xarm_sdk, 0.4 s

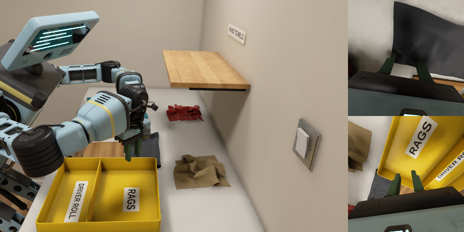R 522 -270 118, 0 10 -100, -76 -65 -6, 29. L 528 63 15, 0 0 -100, 1 -100 0, 54. Base. Camera 536 -1184 661, 11 91 -40, 99 -10 5
right.set_servo_cartesian([521.7, -270.1, 118.1, -176.5, 4.4, -49.4])
right.set_gripper_position(223)
left.set_servo_cartesian([528.2, 62.8, 14.8, -179.8, -0.1, 0.5])
left.set_gripper_position(419)
base.move(0.0, 0.0, 0.0)

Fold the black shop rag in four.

right.set_servo_cartesian([521.7, -270.0, 118.2, -176.5, 4.4, -49.4])
left.set_servo_cartesian([527.4, 67.2, 12.8, -179.3, 0.2, 0.5])
left.set_gripper_position(466)
base.move(-0.1, 0.0, 0.0)
